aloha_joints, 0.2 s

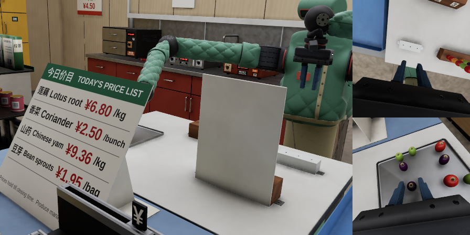R joints 103 65 -120 90 53 -41 -117, 931 -608 32, 69 -18 -70, -26 -97 0, 36. L joints 107 34 -90 102 -74 96 -121, 745 58 289, 0 0 -100, -16 -99 0, 28. Torso joints 611. Base. Camera 1923 207 476, -84 -46 -28, -49 87 5
[1.874, 0.587, -1.575, 1.774, -1.299, 1.672, -2.106, 0.25, 1.792, 1.135, -2.087, 1.576, 0.931, -0.717, -2.045, 0.33, 0.611, 0.000, 0.000, 0.000]

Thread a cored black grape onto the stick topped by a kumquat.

[1.874, 0.588, -1.575, 1.775, -1.299, 1.672, -2.105, 0.25, 1.781, 1.134, -2.086, 1.574, 0.920, -0.711, -2.036, 0.33, 0.611, 0.000, 0.000, 0.000]
